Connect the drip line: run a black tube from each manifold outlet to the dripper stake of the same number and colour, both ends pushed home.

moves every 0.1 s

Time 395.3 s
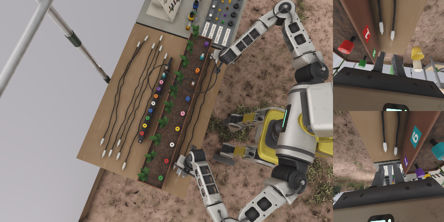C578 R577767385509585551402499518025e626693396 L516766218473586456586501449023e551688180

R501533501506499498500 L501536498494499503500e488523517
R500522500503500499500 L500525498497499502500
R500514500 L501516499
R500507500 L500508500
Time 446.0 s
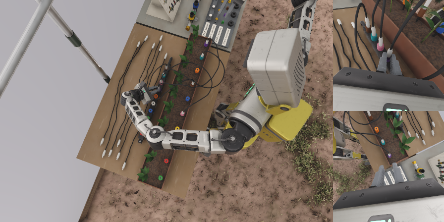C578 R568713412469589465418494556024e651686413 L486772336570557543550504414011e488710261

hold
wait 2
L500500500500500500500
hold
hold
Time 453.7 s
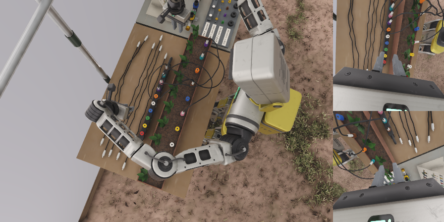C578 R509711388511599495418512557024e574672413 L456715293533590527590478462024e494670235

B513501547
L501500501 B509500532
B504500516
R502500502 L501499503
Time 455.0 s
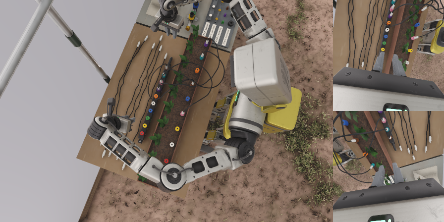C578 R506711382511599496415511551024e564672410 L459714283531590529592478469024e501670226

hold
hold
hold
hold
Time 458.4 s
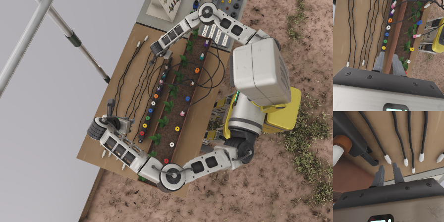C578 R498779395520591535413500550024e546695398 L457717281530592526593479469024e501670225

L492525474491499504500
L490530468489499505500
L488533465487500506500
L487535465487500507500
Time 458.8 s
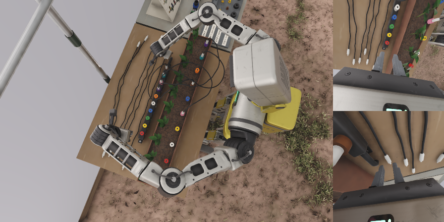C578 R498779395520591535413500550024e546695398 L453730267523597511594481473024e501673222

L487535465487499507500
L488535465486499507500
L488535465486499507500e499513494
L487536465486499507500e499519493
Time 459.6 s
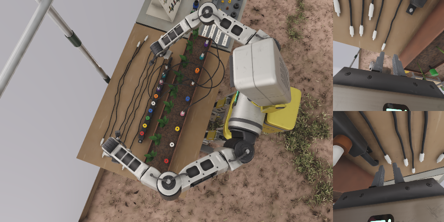C578 R498779395520591535413500550024e546695398 L442761236501596472598493482024e500686217

L489535473490499507500e497519502
L492531481493500506500e498519501
L495527488495500504500
L498520493
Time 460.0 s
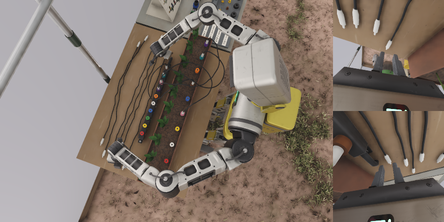C578 R498779395520591535413500550024e546695398 L438776227494592460599499483024e499695218

L499513498
L500507500
hold
hold
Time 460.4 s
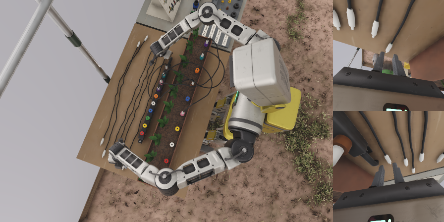C578 R498779395520591535413500550024e546695398 L438779227493591460599500483024e499696219

R500503500500500500503 L500503501500500500503
R500505500 L500506501
R500509500 L500509501
R500511500 L500512502500499501500
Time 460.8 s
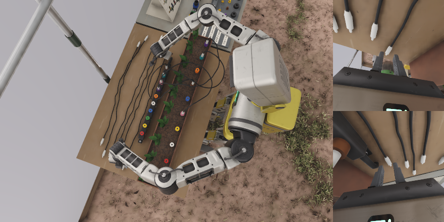C578 R498782395520591535413500550027e546696398 L438782227493591460599500483027e498698220

R500513500 L500513502
R500513500 L500513502
R500510500 L499510502
R499505500 L500506501
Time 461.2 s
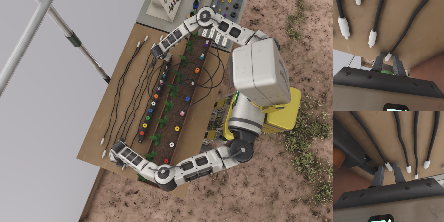C578 R498787395520591535413500550027e545700397 L438787228493591460599501484027e498701222

L500503500
R500501499
hold
hold
R500501500500500500473 L500502500500500500473
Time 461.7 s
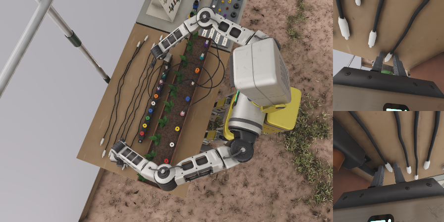C578 R498787395520591535413500550022e545700396 L438787228493591460599501484027e498701222

hold
hold
R499501500
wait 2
R499500500 L499501500
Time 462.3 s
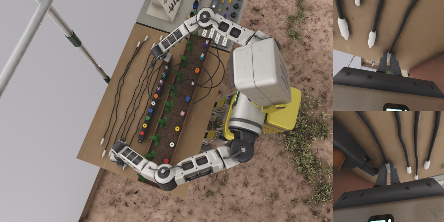C578 R498787395520591536413500550011e545700396 L438787228493591460599500484010e498701222

R499499500 L499500500
R498494500 L498495500
R496486501 L497486501
R492476502 L495475505
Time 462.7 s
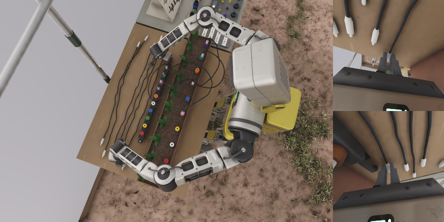C578 R497783395520591535413500549011e545698397 L437783228493591460599501484010e498700222

R485467503 L492465510
R480460503 L491457514501500499500
R478455503499501500500 L492454516
R482452503497501502500 L500453514502500498500
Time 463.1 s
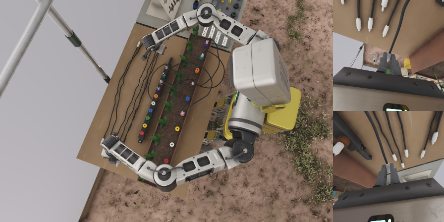C578 R488765396520592534414500550010e543691394 L434764235494592461599500484010e497692223

R489450502495501505500 L511453511505500497500
R497448501493501506500 L520453508507501496500
R502446500491502507500 L525453507507501496500
R504446500490502508500 L526454507508501496500e515479478
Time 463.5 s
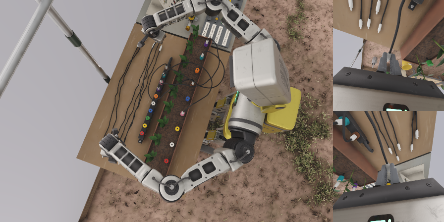C578 R487741397511597523415497552010e549680400 L442743238498596471598497482010e502682215

R505447500489502508500 L527454507508502495500e515481481
R509449500489502508500e526477517 L528454508509502495500e515485482
R514452499490502510500 L527455510511502497500e516488481
R523457497491502511500 L527456512514502499500
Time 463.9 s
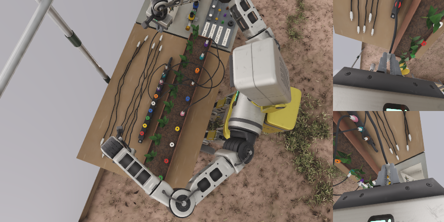C578 R492719396496600507417493555010e562670408 L454723242502599486597495478010e509675206

R533462496491501512500 L528456514516503501500
R538466495492501513500 L527456515517504502500
R539469495492501512500 L525458515517503502500
R533474496493500510500 L521466513514502502500
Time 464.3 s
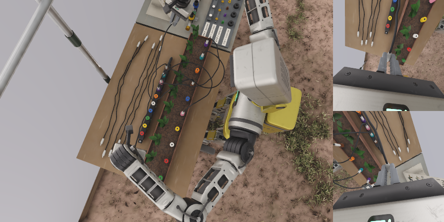C578 R508704394477597496420484558010e584669419 L466704249498599511596505473010e516674197

R523482497495500507500 L514476509510502502500
R512491498498500503500 L508487505506501500500
R504497499499500501500 L503495502
L500499500501500500500
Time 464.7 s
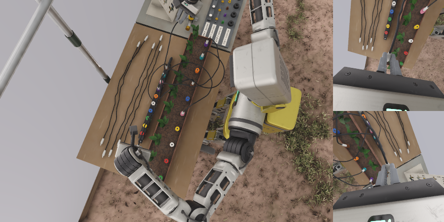C578 R513700393472596492421481558010e593670422 L469699251498598519596508472010e519674195

L499500500
hold
hold
hold
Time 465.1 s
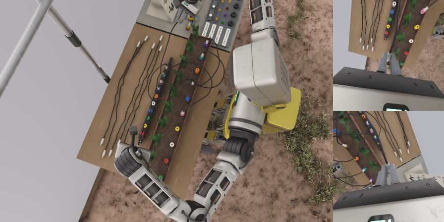C578 R513700393472596492421482558010e593670422 L469699251497598519596508472010e519674195

hold
B499500496
B498500485
B495500471
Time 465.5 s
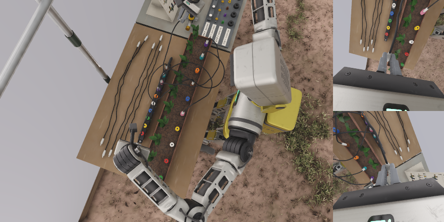C578 R517700396472596493422482560010e595670422 L468699254498598519595508469010e517674196

R501500502 L500500502 B493500457
L501500502500501500500 B491500446
B489501437
R501500500 B488501431
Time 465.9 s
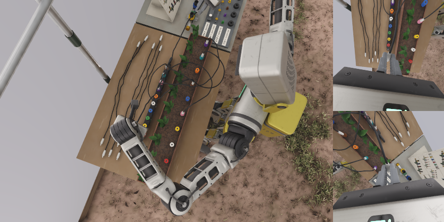C578 R539700407471596498434482573010e619671419 L467699276502598519588508452010e506674209

L500499500 B488501429
R501500500500501500500 B489501430
B489501433
B490500440
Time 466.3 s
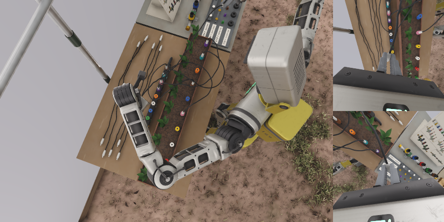C578 R569700414471596504452482586010e650671409 L470699302506598518576508435010e494674229

L500500499 B492500450
R499500500 L500500499 B494500462
R498500500 B496501475
B498500489
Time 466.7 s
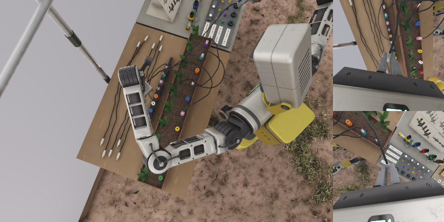C578 R584700416472596507461481590010e666671401 L474699314507598518568508428010e489674241

R498500499 L499500498
R498500500500499500500
hold
hold
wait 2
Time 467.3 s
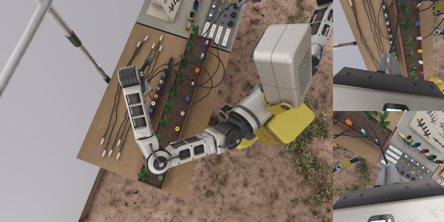C578 R583700416472596507460481590010e666670401 L474699314507598518569508428010e489674241

R495501494499500502500 L502502499502501499500
R490503486498500505500 L505504497504501497500
R482506475497500509500 L509507495508502494500
R476508465495500512500 L511510495511503492500
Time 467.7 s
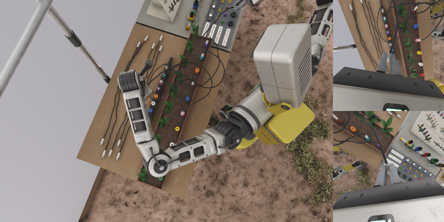C578 R579702410465593505462481590010e667672401 L476700313512596524568510427010e490677237

R472510460494500513500 L512516500513503490500
R471511458494500514500e499505502 L511520507514503489500
R471513457494499515500e498504502 L509525517514502488500
R473515457493498514500e495505503 L507528525514501488500
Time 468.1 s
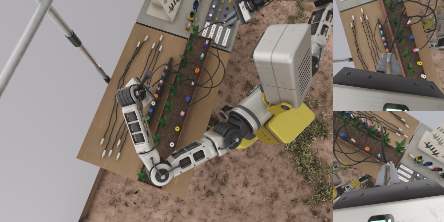C578 R566706391446584497465481592010e666674402 L481709316529586542567514427010e491685230

R474518459493497513500 L506532527514501488500
R475522461493497513500 L504534525513501487500
R475526465491498514500 L502539519511501486500
R476530471489499514500 L501544513508502485500
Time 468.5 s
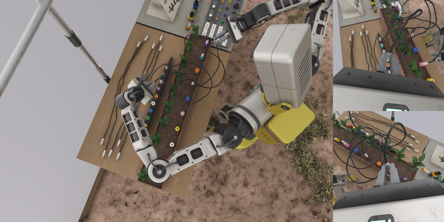C578 R555716374431571486466485593010e661678405 L483724326545569556568514428010e490690231

R476533476488499514500 L500548507506504484500
R476535478487499515500 L500550503505504484500
R477535480488498514500 L499550501504503486500e492515523
R481535482489499512500 L499546501504503488500e493516525
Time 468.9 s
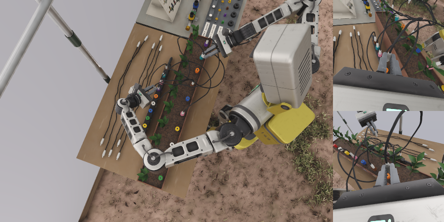C578 R544731364418550473466495594010e655692408 L483746328563552558566503425010e487696239

R487533487492500508500 L500538501503502492500e495515521
R492530493496500505500 L500530500501501496500
R496522498 L500519500
R499514500 L500512500
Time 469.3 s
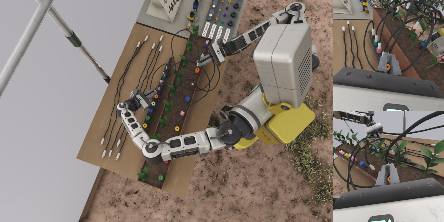C578 R540743360414541469466500594010e652709407 L483760329568545558565500424010e485702247

R500507501500500500500 L500506500
R500504500
hold
hold
